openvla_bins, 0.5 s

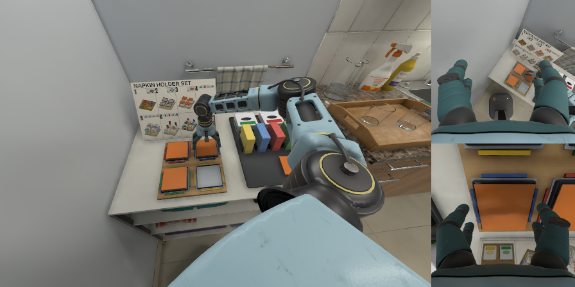R -45 1 715, -1 66 76, -99 8 -8, 109, tips 18 -63 131, 19 63 131, -19 62 131, -19 -63 132. L -282 -218 47, -37 11 92, 77 -51 37, 112, tips 19 66 131, 19 -66 131, -19 -66 131, -19 66 131. Base. Head -41 49. Camera 601, 0 -66 -75

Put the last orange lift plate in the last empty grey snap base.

195 106 78 128 132 132 255 128 126 128 128 130 128 128 130 128 128 127 128 128 128 128 128 128 128 255 128 128 128 128 128 128 128 128 128 128 128 128 128 128 128 128 128
